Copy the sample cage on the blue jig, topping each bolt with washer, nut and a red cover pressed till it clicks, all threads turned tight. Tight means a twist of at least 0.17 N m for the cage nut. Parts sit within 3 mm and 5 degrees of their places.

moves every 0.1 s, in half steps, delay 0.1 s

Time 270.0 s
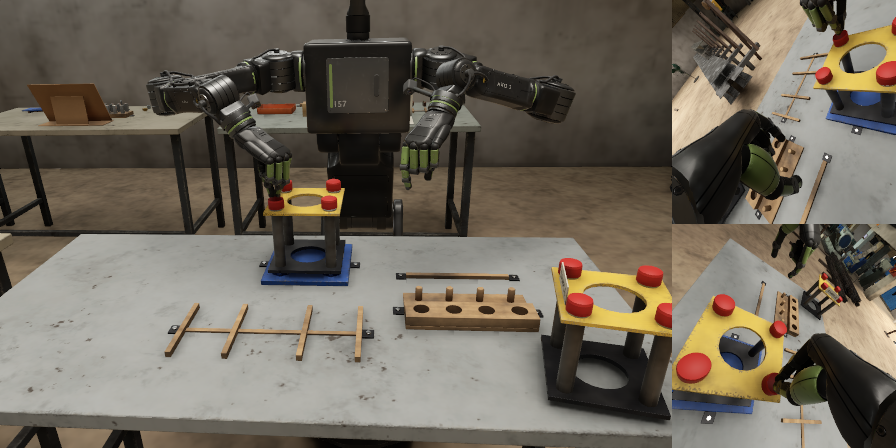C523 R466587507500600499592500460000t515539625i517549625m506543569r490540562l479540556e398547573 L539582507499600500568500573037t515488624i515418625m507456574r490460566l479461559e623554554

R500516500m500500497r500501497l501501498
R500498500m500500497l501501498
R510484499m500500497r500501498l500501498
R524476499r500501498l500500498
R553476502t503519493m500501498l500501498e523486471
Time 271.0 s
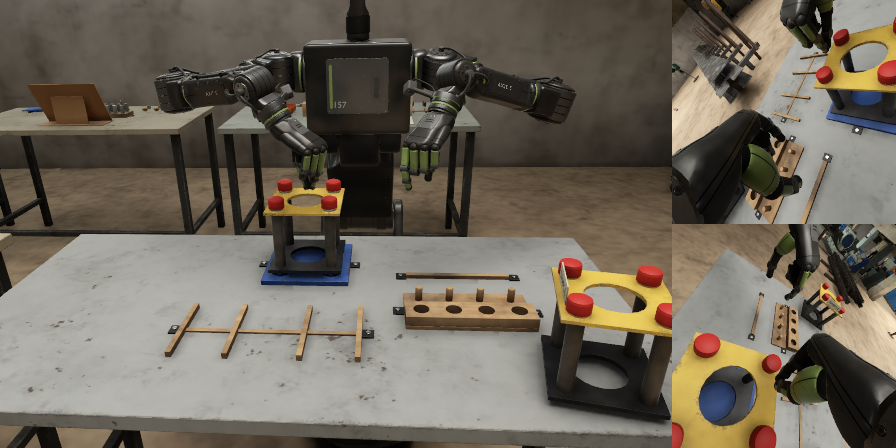C523 R489583505499600500592501461000t514541624i517550625m506545563r490542556l478542551e410544560 L540583506499600500568500573037t515488624i515418625m507456574r490460566l479461559e624554555

R526516499t502510496i502492497m500501498r500501498l500501498
R508524501t502504498i501498499m500500499r500501500l500500499
R498526502t501503498m500499502r500500502l501499502
R498522502m500498504r500499504l501498504
R498528504t501507498i501494498m500499505r500499504
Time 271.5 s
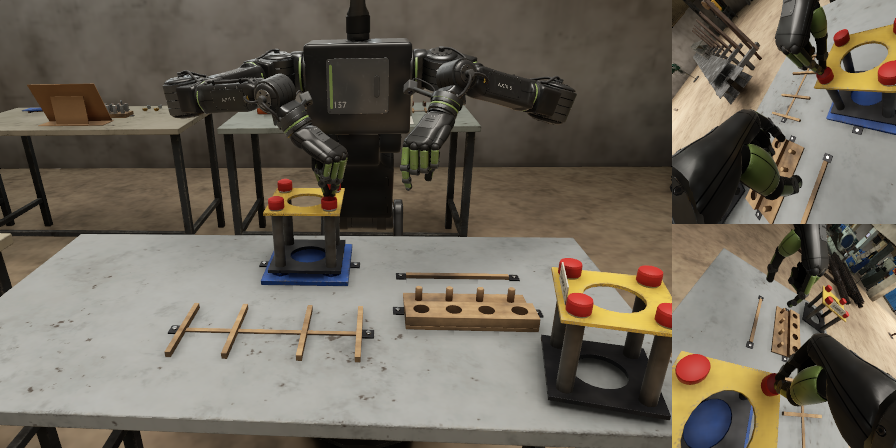C523 R495587505500600500592500460000t514540624i518551625m506545563r490543556l478542551e412546558 L539582507499600500568500573037t515488624i515418625m507456574r490460566l479461559e624554555

R496534502t502514495i502488495r500499502
R496534502t503518493i503484493m500501500r500500499l500500499
Rt502518494i502483493m500501498r500501498l500501498
Rt503518494m500500497r500501498
Rm500500498r500501498
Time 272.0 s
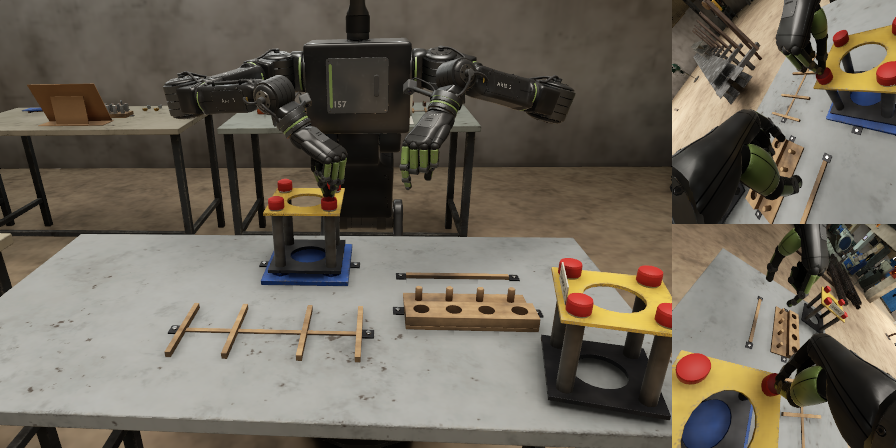C523 R495587505500600499592499460000t514541624i517549625m506545565r490542558l478541552e412546558 L539582507499600500568500573037t515488624i515418625m507456574r490460566l479461559e623554554

R498532502t503518494i503484493
R498516502m500500499
R498498502
R501486510
R503476526l500500499
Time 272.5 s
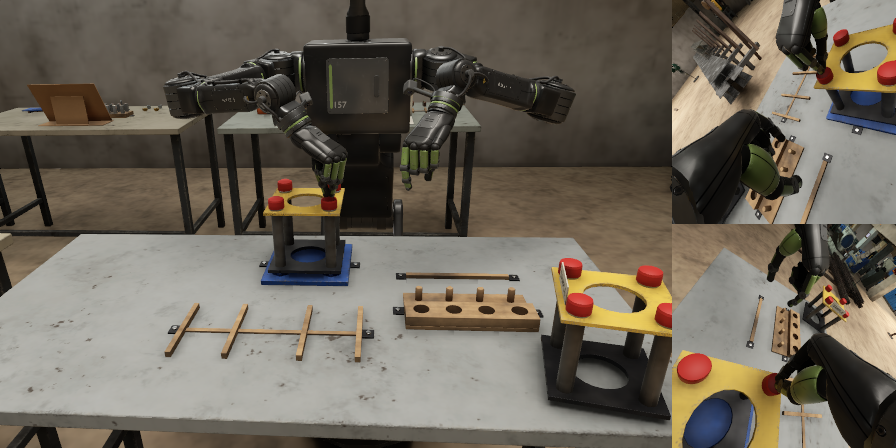C523 R495587505499600500592501460000t513541624i517550625m507545563r490543556l478542551e412546558 L539583506499600500568500573037t515488624i515418625m507456574r490460566l479461559e624554554

R503472558t504518493e476480519
R504478584
R507488596
R509500596
R509504577
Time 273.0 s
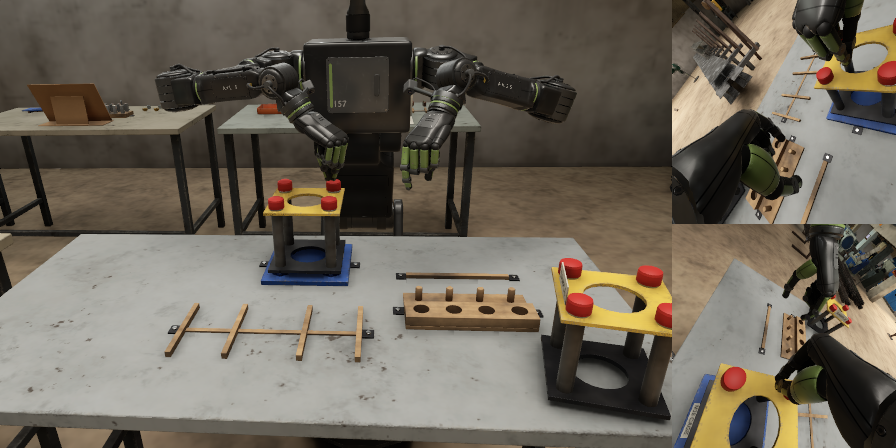C523 R496583523500600500592500460000t513542624i517550625m507545563r490543556l478542551e405543565 L539582507499600500568500573037t515488624i515418625m507456574r490460566l479461559e624554555

R506508556t503514495i502487495m500501499r500501499l500501500
R503516530t503505498i501496498m500501498r500501498l500501499
R501524512t502502499i500498499m500500501r500500501l501500501
R500526504t502500499i500502500m500499505r500498504l501498504
R500522502t501502499m500498508r500497507l501498506
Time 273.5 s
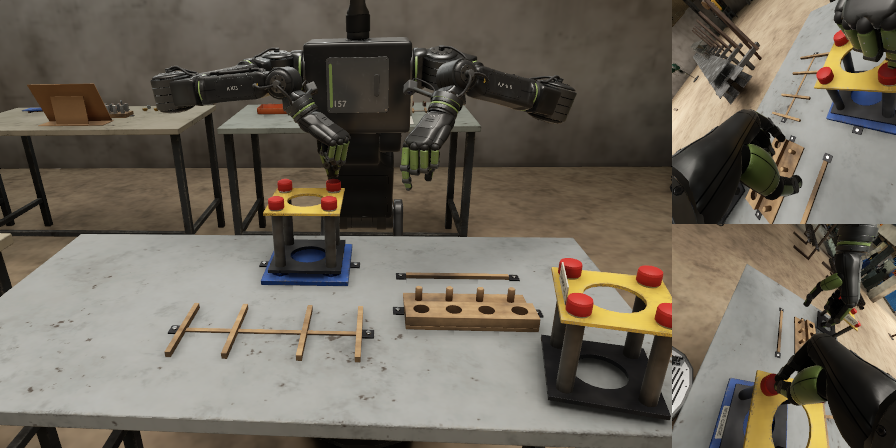C523 R497587533500600500592500460000t513539625i518549625m507545563r490543556l478542551e403545567 L539583507499600500568500573037t515488624i515418625m507456574r490460566l479461559e624554555

R500526502t501506498i501500500m500499507r500498506l501498506
R500532502t502513496i501493497m500500503r500499503l501499503e500506500
R498532500t503519494i502489495m500500499r500501499l500500499e502508500
Rm500500497r500500497l500500498
R500532498t503517495i499492496m500500497r500500497l500501498
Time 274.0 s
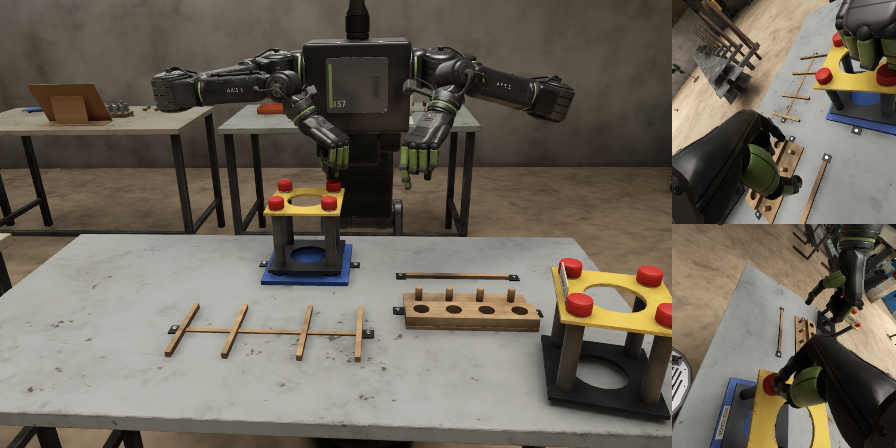C523 R497588533500600499592500460000t513539624i522545624m507544569r490541561l479540556e403544567 L539582507500600500568500573037t515488624i515418625m507456574r490460566l479461559e623554554

Rt503513497i496497499m500500497r500501497l501501498
R502528496t504519493i498490495
R501512494t505520493i501488494m500501498l500501498
R499496492m500501498r499501498
R491484493m500501498l500501498
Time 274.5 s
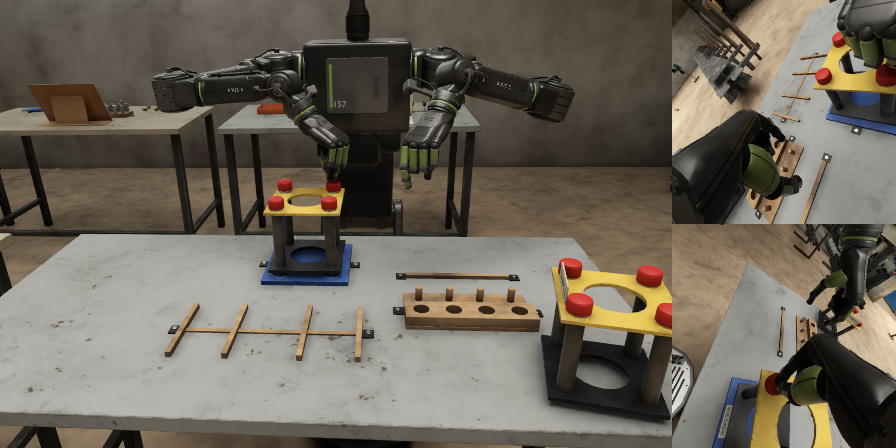C523 R497588534499600500592501460000t510540624i518546624m507544565r490542558l479541553e403544567 L539582507499600500568500573037t515488624i515418625m507456574r490460566l479461559e624554555

R478476499
R449476510i502487494m500500499r500500499
R421482515
R405490515
R403498513r500501499
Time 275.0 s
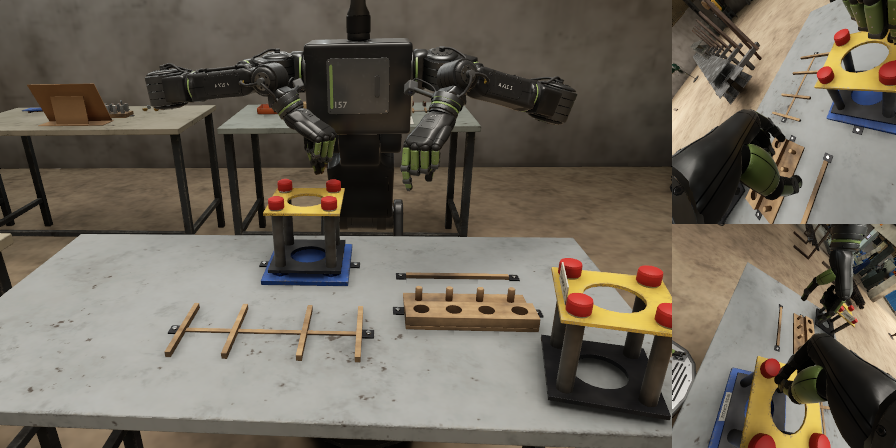C523 R484583534500600500592500460000t509544623i518547624m507545563r490543556l478542551e393543579 L540582507499600500568500573037t515488624i515418625m507456574r490460566l479461559e624554555

R423502509
R448506504t507508498i500494498m500501498r500501498l500501498e479494543
R474514503t506502500i500499500m500501499r500500499l500500499
R492522501i501499500m500500502r500499502l500499502
R500524502t505499500i500504501m500498506r500498506l501498505
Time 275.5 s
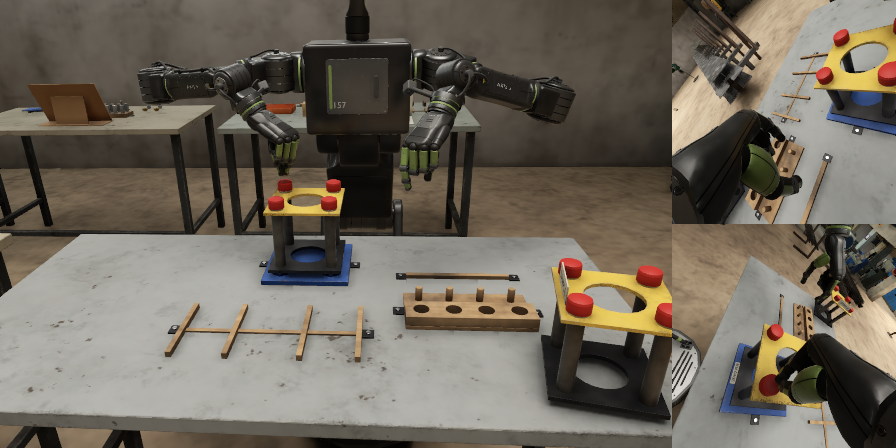C523 R469586535500600500592500460000t509542624i517548625m507546562r490543555l478542550e388544590 L539583507500600500568500573037t515488624i515418625m507456574r490460566l479461559e624554554

R500524502i500503501m500498508r500498507l501498506
R500528504t505507498i501495498m500499507r500499506l501498505
R498534502t506514495i502489495m500500502r500500501l500500501
R498534502t506519493i502485493m500500497r500500497l500501498
R500534502t506518494m500500497r500500497l501501498
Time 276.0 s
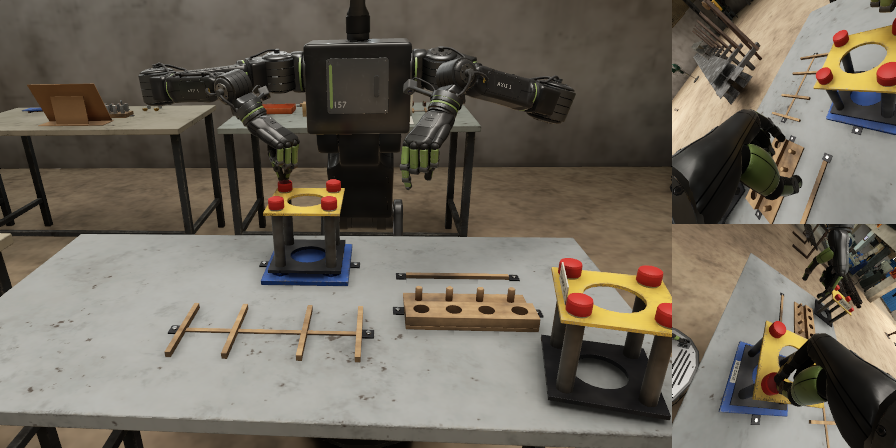C523 R469588535500600499592500460000t510543623i520546624m507544570r490541562l478540556e388544590 L539582507499600500568500573037t515488624i515418625m507456574r490460566l479461559e623554554

Rm500500497r500500497l501501498
Rm500500497r500501497l500501498
R504530496i502489495r500500498
R504512496t508504499i500501500m500500501r500500501l501499500
R502494496t507482503i498522504m500500506r500498503l500499502
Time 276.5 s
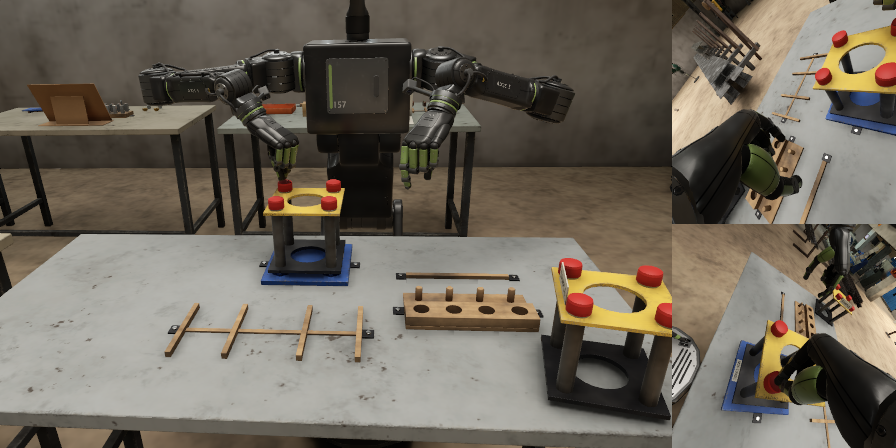C523 R469588536499600499592500460000t508544623i518545623m507544565r490541558l478541553e388544590 L539582507500600500568500573037t515488624i515418625m507456574r490460566l479461559e623554554

R491484491t506466502i498531502m500499507r500499506l500499503
R475478491t506467501i498534501m500500506
R444480484i499522499m500500502r500500504
R419484475m500501502l500500502
R404490469t500498500r500500502
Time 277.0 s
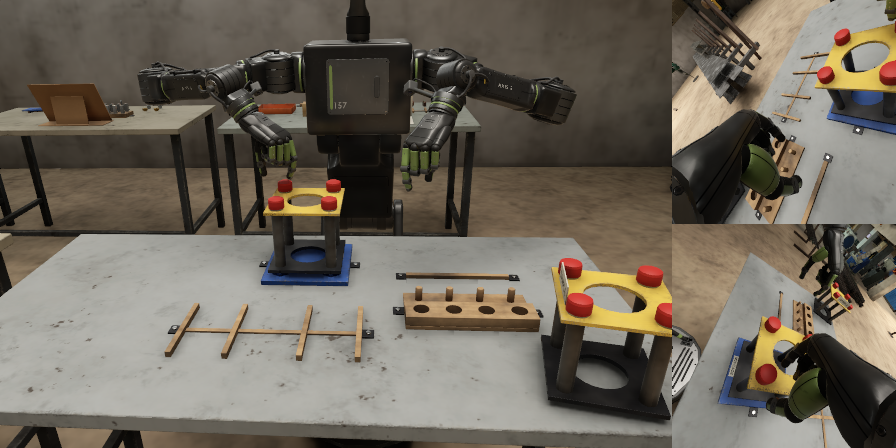C523 R460584532500600500592500460038t515510624i515583626m507543573r490540564l478540556e386543595 L539583507499600500568500573037t515488624i515418625m507456574r490460566l479461559e624554554

R401492465
R399492463l500500502
R403494465l501499502e498496504
R416496471e500490498
R435498479e502496496
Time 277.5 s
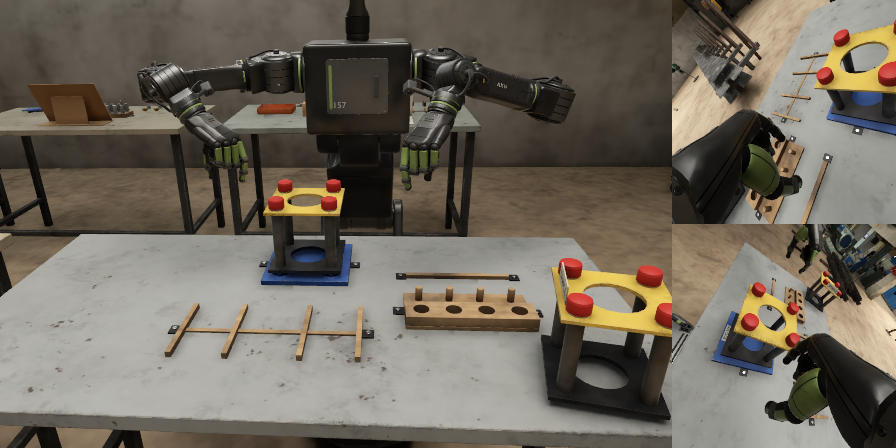C523 R434583521500600501592500460040t515509624i515585625m507544574r490540566l479539559e385543598 L539583506500600500568500573037t515488624i515418625m507456574r490460566l479461559e624554555

R465498490
hold
R502496502
hold
R502498502
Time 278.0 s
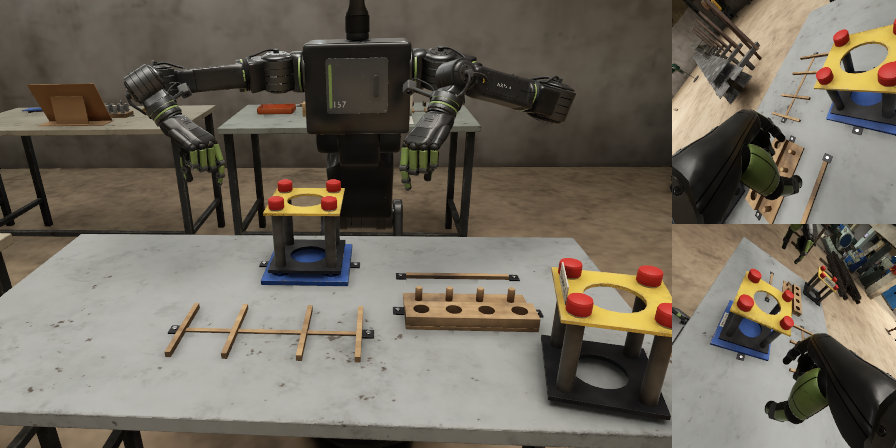C523 R427583519500600501592500460040t515509624i515585625m507544574r490540566l479539559e385543598 L539583507500600500568500573037t515488624i515418625m507456574r490460566l479461559e624554555

hold
hold
hold
hold
hold
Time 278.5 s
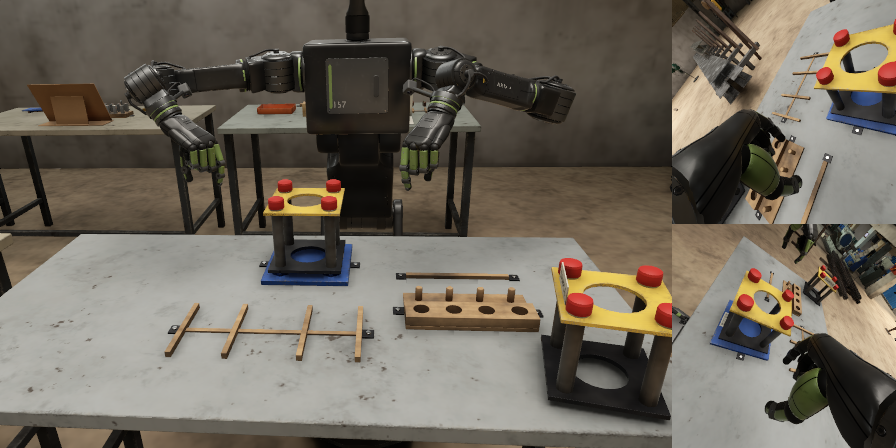C523 R427583519500600500592500460040t515509624i515585625m507544574r490540566l479539559e385543598 L539583507500600500568500573037t515488624i515418625m507456574r490460566l479461559e624554555

hold
hold
hold
hold
hold
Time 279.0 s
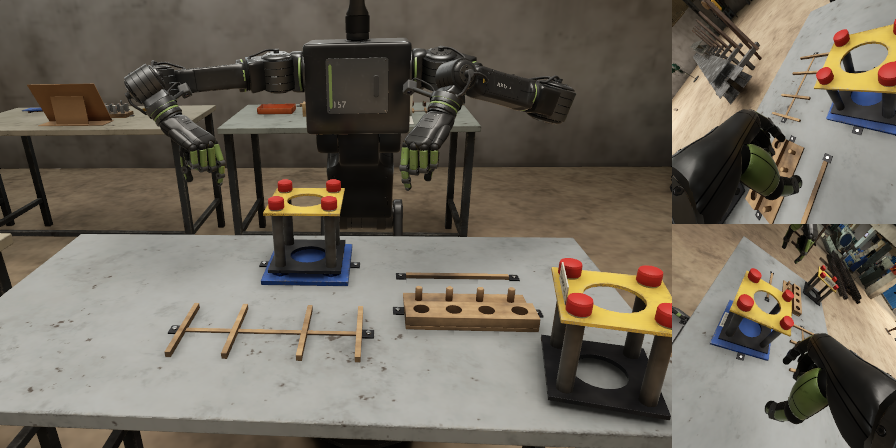C523 R427583519500600500592500460040t515509624i515585625m507544574r490540566l479539559e385543598 L539583507500600500568500573037t515488624i515418625m507456574r490460566l479461559e624554555

done
